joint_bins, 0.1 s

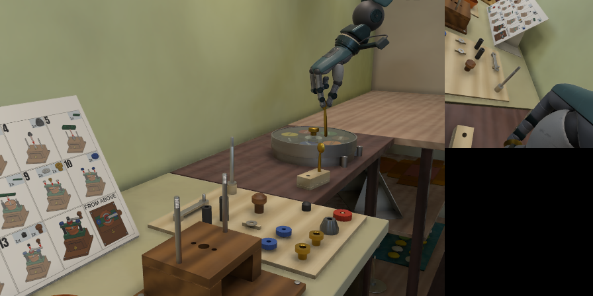R joints -42 40 116 -13 0, 452 369 1068, 0 0 -100, 75 66 0, 0, tips 15 37 124, 16 53 126, 6 44 63. Torso joints 864. Base. Camera 160 1484 1250, 45 -86 -26, -89 -46 -1

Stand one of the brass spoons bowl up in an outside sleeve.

133 129 138 117 128 0 128 128 128 128 128 128 128 128 128 128 128 128 128
